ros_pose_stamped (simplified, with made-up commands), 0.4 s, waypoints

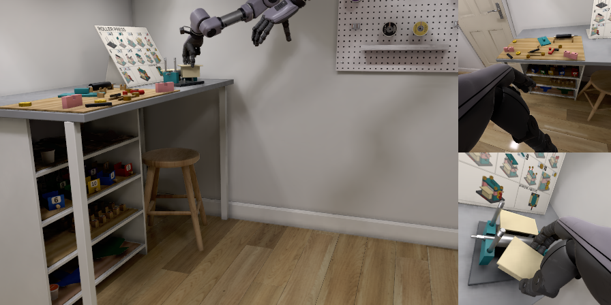R 241 -421 899, 0 -4 -100, 1 -100 4, 53, tips 15 12 124, 24 81 125, 5 81 125, -12 41 57, -27 39 53. L 160 199 1003, -11 -40 -91, -98 21 3, 96, tips 15 12 123, 26 -105 124, 5 -106 125, -16 -106 122, -40 -102 103. Base. Camera 907 1549 998, -39 -89 -24, -92 40 -1
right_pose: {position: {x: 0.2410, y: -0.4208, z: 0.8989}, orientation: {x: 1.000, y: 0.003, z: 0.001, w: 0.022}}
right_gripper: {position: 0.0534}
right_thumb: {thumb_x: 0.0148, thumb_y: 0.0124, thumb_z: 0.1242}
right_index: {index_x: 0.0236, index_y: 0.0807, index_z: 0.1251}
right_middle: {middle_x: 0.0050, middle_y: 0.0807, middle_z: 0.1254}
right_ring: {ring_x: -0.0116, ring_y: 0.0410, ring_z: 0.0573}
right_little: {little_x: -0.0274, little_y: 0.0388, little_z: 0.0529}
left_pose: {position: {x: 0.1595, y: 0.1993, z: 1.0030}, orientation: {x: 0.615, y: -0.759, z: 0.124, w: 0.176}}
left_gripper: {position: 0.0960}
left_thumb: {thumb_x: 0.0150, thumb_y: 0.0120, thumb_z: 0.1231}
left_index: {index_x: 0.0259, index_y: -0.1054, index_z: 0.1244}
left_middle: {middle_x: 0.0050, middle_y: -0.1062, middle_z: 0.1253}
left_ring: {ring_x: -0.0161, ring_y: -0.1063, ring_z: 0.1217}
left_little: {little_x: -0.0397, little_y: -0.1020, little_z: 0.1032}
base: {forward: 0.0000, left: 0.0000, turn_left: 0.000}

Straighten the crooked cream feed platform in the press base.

right_pose: {position: {x: 0.2440, y: -0.4287, z: 0.9009}, orientation: {x: 0.990, y: 0.140, z: 0.003, w: 0.014}}
right_gripper: {position: 0.0392}
right_thumb: {thumb_x: 0.0158, thumb_y: 0.0275, thumb_z: 0.1224}
right_index: {index_x: 0.0226, index_y: 0.0734, index_z: 0.1244}
right_middle: {middle_x: 0.0050, middle_y: 0.0722, middle_z: 0.1234}
right_ring: {ring_x: -0.0116, ring_y: 0.0433, ring_z: 0.0557}
right_little: {little_x: -0.0272, little_y: 0.0390, little_z: 0.0522}
left_pose: {position: {x: 0.1594, y: 0.1991, z: 1.0029}, orientation: {x: 0.618, y: -0.756, z: 0.125, w: 0.177}}
base: {forward: 0.0001, left: -0.0005, turn_left: 0.000}
